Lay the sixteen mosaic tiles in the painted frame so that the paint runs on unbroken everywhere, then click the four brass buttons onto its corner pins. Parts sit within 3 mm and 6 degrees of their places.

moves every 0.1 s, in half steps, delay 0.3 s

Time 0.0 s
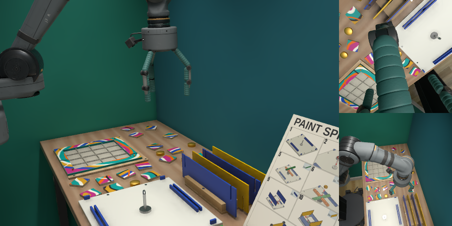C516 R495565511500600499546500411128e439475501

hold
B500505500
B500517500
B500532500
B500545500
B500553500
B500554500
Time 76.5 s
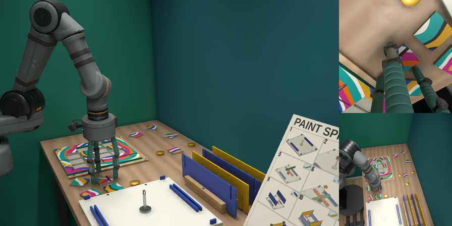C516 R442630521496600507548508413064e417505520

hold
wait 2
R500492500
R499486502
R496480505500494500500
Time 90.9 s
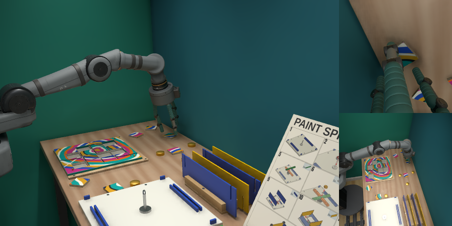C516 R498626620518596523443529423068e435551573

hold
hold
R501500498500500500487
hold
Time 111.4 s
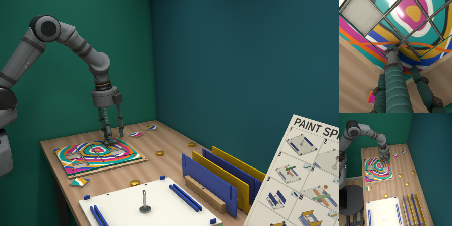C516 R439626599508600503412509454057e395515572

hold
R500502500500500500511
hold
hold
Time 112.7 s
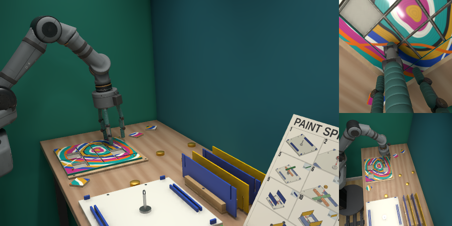C516 R439626600508600503412509454068e395515571

R558476584516454496500
R568488595518448495500
R570496600519446493500
R572500603522446490500
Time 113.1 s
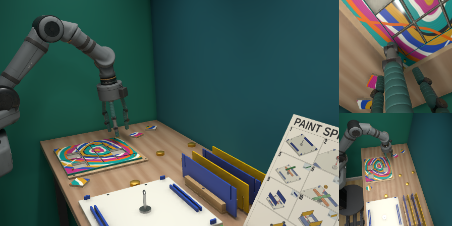C516 R447618610508599510423512438068e401517573

R572506603523446486500
R571510598521446485500
R562516587519454485500
R552520572519462487500
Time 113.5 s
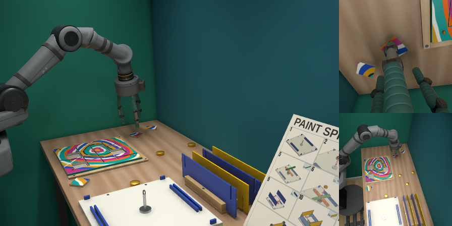C516 R462618632506596526454525415068e416530579

R531520549514476489500
R519520527508488494500
R509512513505496497500
R505506504
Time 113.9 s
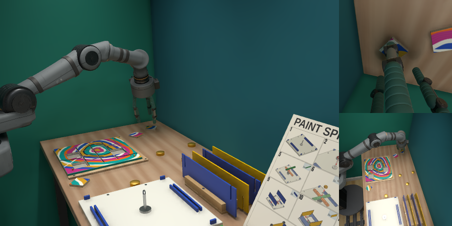C516 R474621648504592538486538409068e427547582

hold
R500500500
R500502500
R500510500
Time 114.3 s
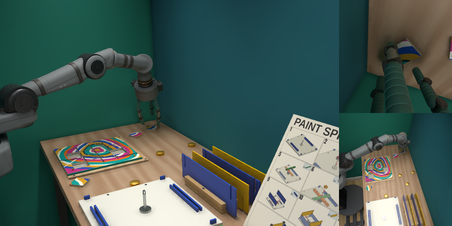C516 R476624651504591540490541409068e428550582

R501518502501500498500
R501522502
R500520500
R501514498
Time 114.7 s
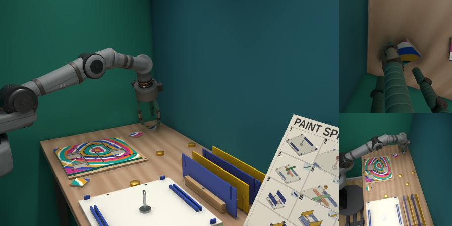C516 R475624651504591541490541409068e428550582

R502508501
hold
hold
hold
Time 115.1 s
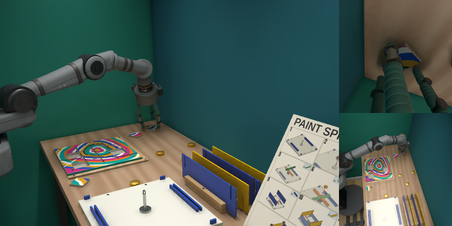C516 R476629651505591541490541409068e428551583

R501500498500500500486
hold
R500500500
hold
hold
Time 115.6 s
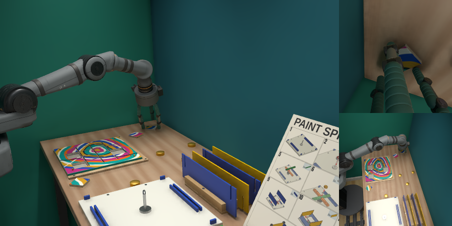C516 R476629651505591541490541409068e428552583

hold
hold
hold
R500494500
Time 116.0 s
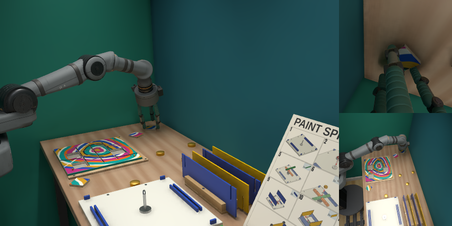C516 R476629651505591541490541409056e428552583

R498486499
R496478493
R492472483500498500500
R484466462500492500500
R476460439500484500500
R468460418500480500500
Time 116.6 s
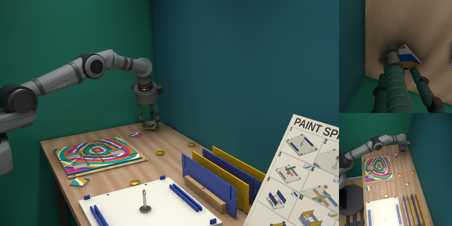C516 R475626650505591541490541409056e427547581

R461466405499478502500e476424447
R459480398498476501500
R457492398498476501500
R460500396498476501500
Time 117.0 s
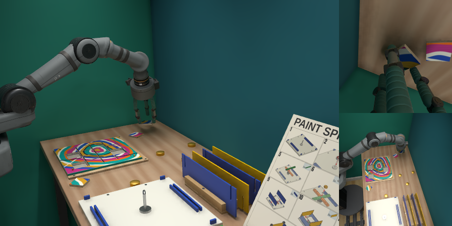C516 R469618635501591542501542409056e422529571

R460504396498474501500
R460508396497474503500
R460510396497476503500
R462512397499476502500
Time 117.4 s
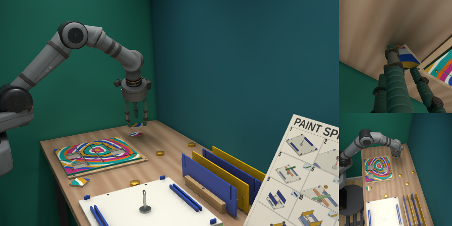C516 R460616613494591541517542411056e418518559

R461516399499476502500
R466520411498478501500
R472520425498482501500
R481520451498488501500
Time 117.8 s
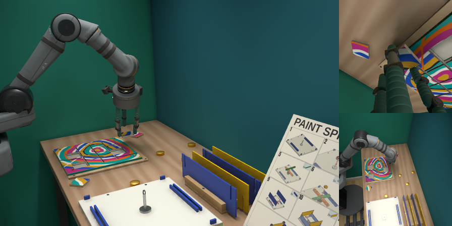C516 R451618591487591540533542415056e418512548

R491520474498494501500
R497514491
hold
hold
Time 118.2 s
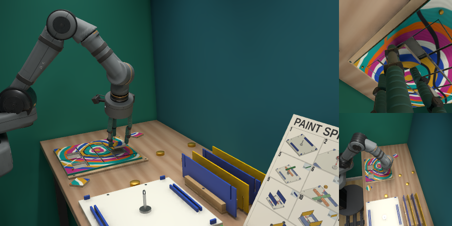C516 R446622577482591537542541419056e419512543

hold
hold
R501504502499498502500
R501508502
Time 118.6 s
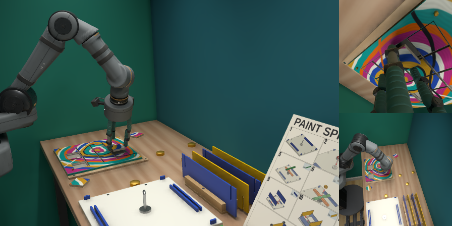C516 R446623576482591537542541419056e420512543

R502510501500498500500
R502508501
R500504500
R500502500
